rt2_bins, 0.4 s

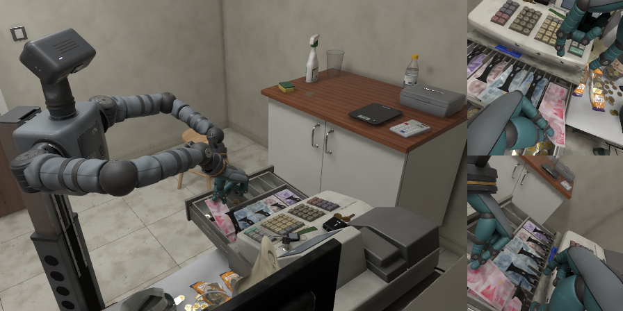R 519 44 228, 0 0 -100, 74 67 0, 30, tips 15 16 124, 15 78 126, 6 43 74, -10 40 66, -21 39 60. L 441 131 152, -40 -59 -70, -91 20 35, 0, tips 6 -44 124, 18 -44 123, 6 -46 64, -10 -43 56, -22 -42 51. Camera 696 -899 922, -15 85 -50, 99 15 -4

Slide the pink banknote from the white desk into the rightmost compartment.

0 128 128 128 128 128 128 175 128 128 128 128 128 128 128 128 128 128 128 128 128 128 128 130 125 122 128 129 129 255 128 128 128 128 128 128 128 128 128 128 128 128 128 128 128
